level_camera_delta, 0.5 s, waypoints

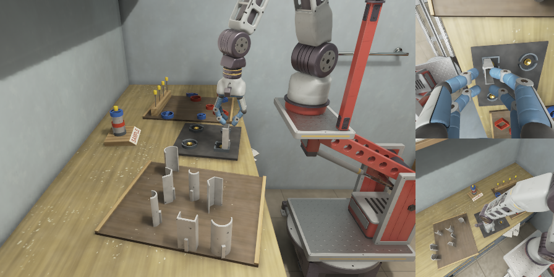R 78 399 879, -1 100 1, -98 -1 20, 18, tips 18 -18 146, 18 17 146, -18 15 147, -18 -16 146. Base. Camera 531, 0 48 88, 100 -1 0

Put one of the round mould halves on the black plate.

R490502305499558500501i500501500m500502500r500499500
